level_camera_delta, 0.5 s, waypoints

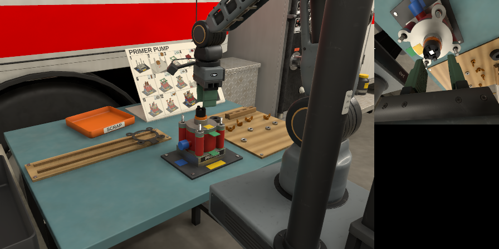R 58 289 860, 0 100 0, -30 -1 95, 39. Base. Camera 466, 0 39 92, 100 -1 0

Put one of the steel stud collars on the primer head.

R627633581500548500500
